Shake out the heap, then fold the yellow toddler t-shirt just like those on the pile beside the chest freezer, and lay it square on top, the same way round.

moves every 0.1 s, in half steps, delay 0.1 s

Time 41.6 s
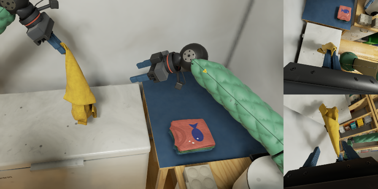C546 R498627399417550523474500404070e612625283 L434615412547588507514500401003e311640376

L500496494483468500500
L499496496475450497500
L497498497465434495500
L497498497462428495500
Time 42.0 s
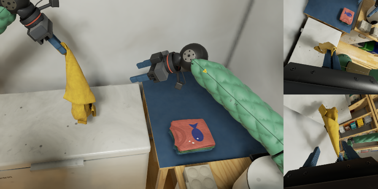C546 R498627399417550523474500404070e612625283 L434615411546588507535489407003e311639376

L497496497462428495500
L497496497462428495500
L497496497462428495500e511508503
L497496497462426495500
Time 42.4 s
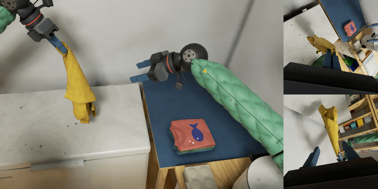C546 R498627399417550523474500404070e612625283 L434615411546589506579462452003e311639376

L499496496462426495500
L499496496462426495500
L497496497462428495500
L497496497462428495500
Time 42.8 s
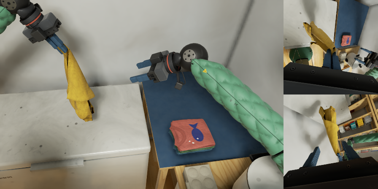C546 R498627399417550523474500404070e612625283 L435615411546588506587453513003e311638376

L497498497465430495500
L497498497470442495500
L497496497477458497500e511508503
L497496497487478498500
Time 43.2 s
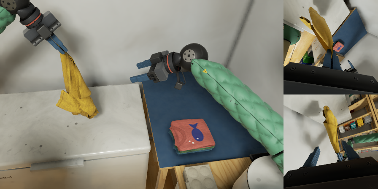C546 R498627399417550523474500404070e612625283 L434615411547588507570458558003e310638375

hold
L497498497500498500500
hold
hold
